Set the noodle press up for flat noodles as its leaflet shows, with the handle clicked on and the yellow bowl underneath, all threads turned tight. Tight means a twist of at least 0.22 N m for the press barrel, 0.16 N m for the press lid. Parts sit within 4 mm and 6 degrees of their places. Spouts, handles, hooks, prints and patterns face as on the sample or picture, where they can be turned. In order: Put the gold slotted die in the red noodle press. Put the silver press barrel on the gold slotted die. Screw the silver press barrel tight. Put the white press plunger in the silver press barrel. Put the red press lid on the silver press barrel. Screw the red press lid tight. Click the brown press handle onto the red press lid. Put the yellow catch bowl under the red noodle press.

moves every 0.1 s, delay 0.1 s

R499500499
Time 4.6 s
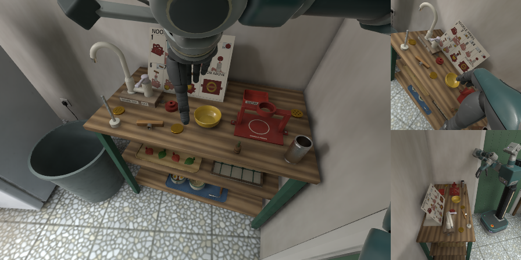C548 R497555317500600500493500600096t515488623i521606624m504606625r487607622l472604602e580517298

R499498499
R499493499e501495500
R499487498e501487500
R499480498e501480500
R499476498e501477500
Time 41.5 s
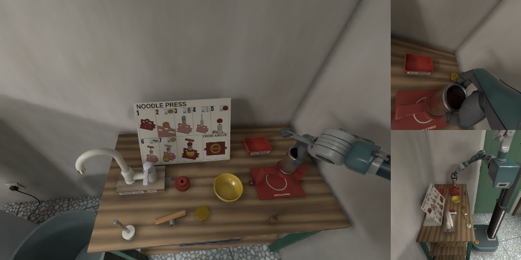C548 R594636335500600500558501581047t514515624i525578625m506575625r490542556l478541551e625562248

R500499498499546500500t502514498i499494499m500495499r500501500
R500499498499526500500t500501500i500501500m500501500r500499500
R500499498500510500500t500501500i500502500m500502500r500499500
Rt501500500i500503500m500502500
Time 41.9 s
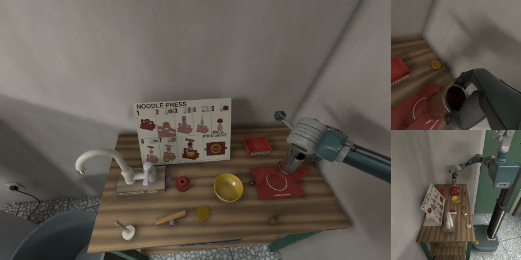C548 R594636334499600500591501542050t514512624i524578625m506575625r490542556l478541551e622573258

Rt501500500i500503500m500503500
Rt500499500i500503500m500503500
Rt500494500i500508500m500510500r500499502l500499501
Rt501494500i500506500r500499506l501498505
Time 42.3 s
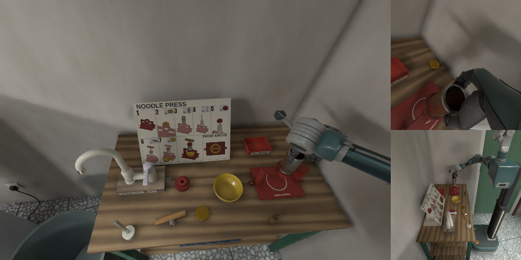C548 R594636334499600500591500541056t514509624i524582625m506579625r490541556l478541551e621573259

Rt501497500i499504500r500499505
R499500498l500499503
Rt500501500r500500502l500500502
Rt500501500r500500502
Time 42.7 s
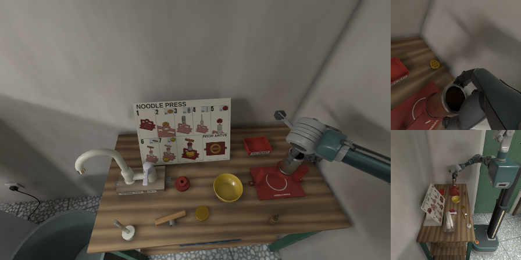C548 R594636334499600500591501541066t515505624i524587625m506586625r490540562l478539556e621573259

Rr500500502l501500502
Rr500500502
Rr500500502l500500502
R499500499500496499500r500500502
R499500500500478500500l500500501
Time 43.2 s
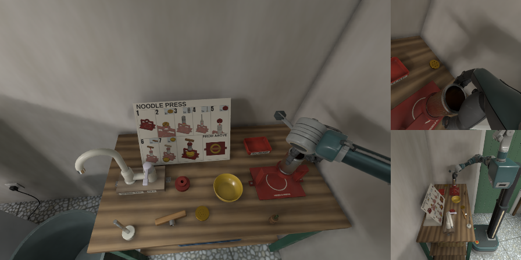C548 R594636334499600500591501541066t515506624i524587625m506586625r490540565l479539559e621573259

R499500500500458500500
R499498500501446500500
R499498500501444500500
R498498501501449500500
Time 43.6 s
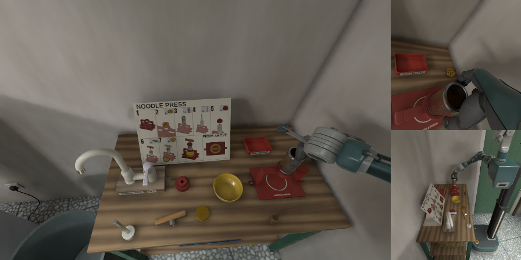C548 R594637335500600499555501583066t515506624i524587625m506586625r490540566l478539559e624565250

R498499501501454501500
R498499501501459501500
R499498501501464501500
R499498501501467500500
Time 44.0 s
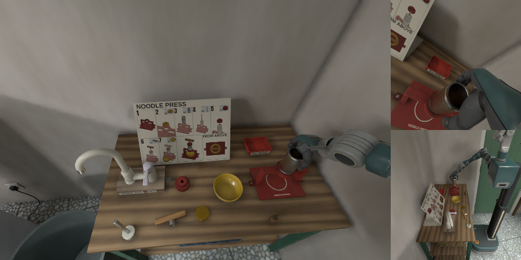C548 R594637335500600498496502600066t515506624i524587625m506586625r490540566l478539559e626557242

R500499501501469500500
R499499500501469500500
R498499500501469500500
R497499500501468500500
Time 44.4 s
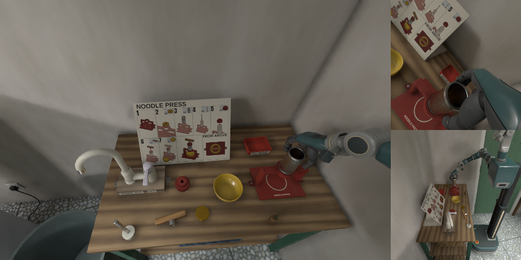C548 R594637336501600499455501589066t515506624i524587625m506586625r490540566l478539559e626557243

R497499500501465500500
R497499500500458500500
R496499500500451500500e492526531
R496499500501446501500e488529539
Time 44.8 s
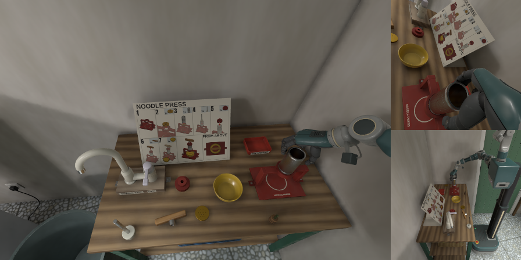C548 R594637336501600499417501555066t515506624i524587625m506586625r490540566l478539559e625563248

R496499500501443500500e484527543
R497500499500443500500e480524545
R497499499500443499500
R497499498500443499500
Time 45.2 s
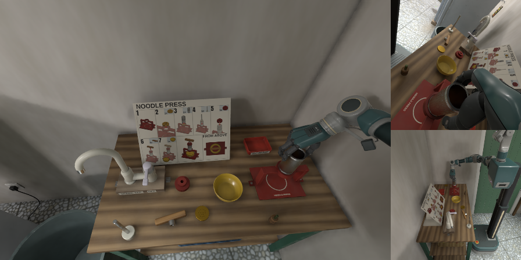C548 R592636336499600500402500482066t515506624i524587625m506586625r490540566l478539559e619573263

R497500497500443499500t500504500i500496500m500497500
R498500496500443498500t500506500i500494500m500495500
R499500496500447498500t500506500e483499526
R499499497500464498500t500505500i500495500m500495500e490494517
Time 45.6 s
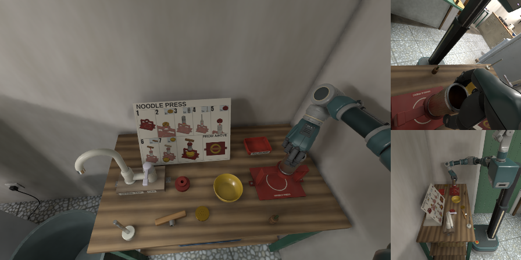C548 R592636335499600500443500418057t515510624i524583625m506583625r490540566l478539559e611578278

R500499497500488499500t500505500i500495500m500495500
R499500498500519499500i500495500
R500500499500543500500t500499500i500501500m500496500e512497483
R500500500500555500500m500496500
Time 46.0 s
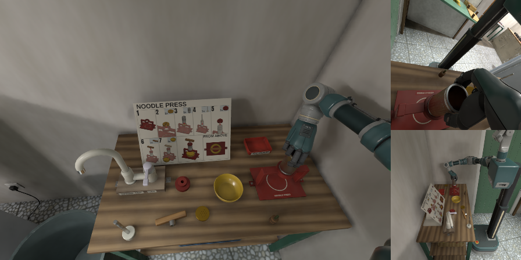C548 R592636335500600500447500415051t514512624i524579625m506578625r490540566l478539559e609576281

R500500500500558500500t501501500i500499500m500501500
R500500500500559500500t501510500i500494500m500497500r500500499l500500499
R501499500500559500500t501519498i499490499m500493498r500500497l501500497
R501499500500559500500t503525496i499488498m500489497
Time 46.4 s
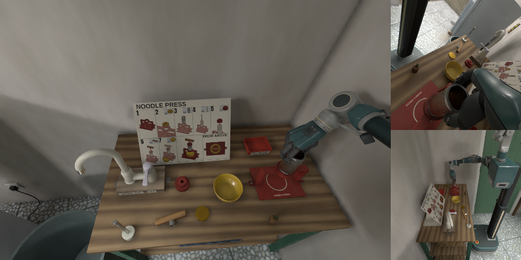C548 R592637336501600500402500478050t514513624i524579625m506577625r490540565l478539559e617574269

R501499499500559500500r500500497l501501497
R501499499500557500500t503524495i498487498m500489497r500500497
R501499499501554500500i498487498r500500497l500500498
R500499499501547500500r500500497l500500498
